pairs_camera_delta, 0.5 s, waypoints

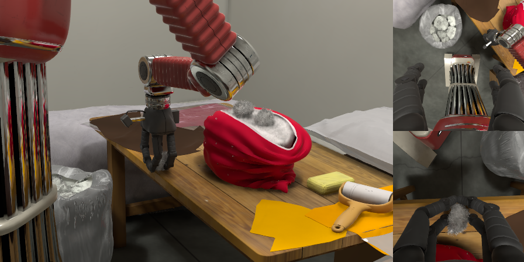R -93 84 1474, -2 96 29, -44 -27 86, 0, tips 18 -8 143, 18 4 141, -18 9 143, -18 -8 142. L -319 -327 1336, -2 96 29, 95 10 -29, 126, tips 18 74 147, 18 -74 147, -18 -74 147, -18 74 147. Camera 522, 2 -96 -29

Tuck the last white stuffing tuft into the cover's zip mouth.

R: position x=+0 y=-1 z=+0 rotation rx=-0.2 ry=-0.2 rz=+0.6 grip=+16 thumb thumb_x=+0 thumb_y=-8 thumb_z=+4 index index_x=+0 index_y=+12 index_z=+5 middle middle_x=+0 middle_y=+9 middle_z=+5 ring ring_x=+0 ring_y=-12 ring_z=+6 | L: position x=+0 y=+0 z=+0 rotation rx=+0.1 ry=+0.0 rz=+0.0
